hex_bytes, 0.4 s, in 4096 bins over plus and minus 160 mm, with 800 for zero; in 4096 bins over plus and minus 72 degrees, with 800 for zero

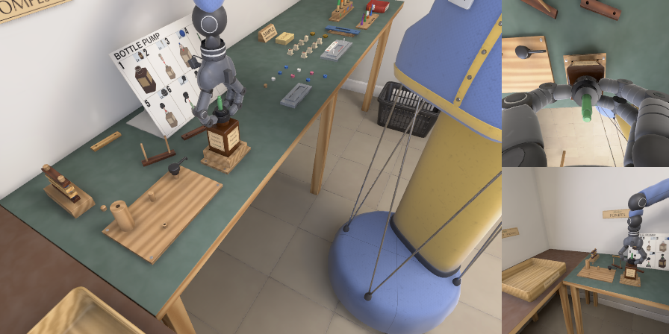R -99 504 727, 0 100 1, 62 -1 79, 38, tips 0 -31 158, 15 29 160, -15 29 160. Base. Camera 651, -2 69 72, 100 3 0

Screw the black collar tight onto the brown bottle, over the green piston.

81180F8057F6805CA1D96800800800800800800800800800800800800
